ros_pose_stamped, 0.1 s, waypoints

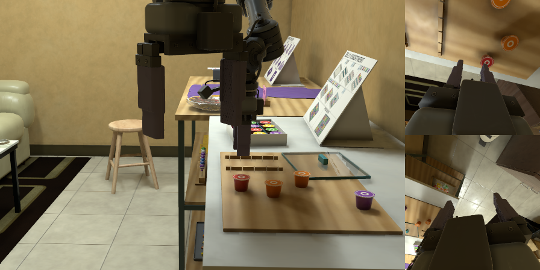R 578 -213 278, 0 0 -100, 0 -100 0, 94. L 193 198 95, 1 0 -100, 85 -53 0, 43. Base. Camera 1000 -517 389, -78 58 -24, 60 80 1
right_pose: {position: {x: 0.5778, y: -0.2131, z: 0.2782}, orientation: {x: -1.000, y: 0.000, z: 0.000, w: 0.000}}
right_gripper: {position: 0.0940}
left_pose: {position: {x: 0.1930, y: 0.1984, z: 0.0947}, orientation: {x: 0.875, y: 0.484, z: 0.003, w: 0.001}}
left_gripper: {position: 0.0434}
base: {forward: 0.0000, left: 0.0000, turn_left: 0.000}

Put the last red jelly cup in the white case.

right_pose: {position: {x: 0.5786, y: -0.2141, z: 0.2788}, orientation: {x: -1.000, y: 0.000, z: 0.000, w: 0.000}}
left_pose: {position: {x: 0.2293, y: 0.1672, z: 0.0781}, orientation: {x: 0.875, y: 0.484, z: 0.003, w: 0.000}}
left_gripper: {position: 0.0478}
base: {forward: -0.0001, left: -0.0001, turn_left: 0.000}
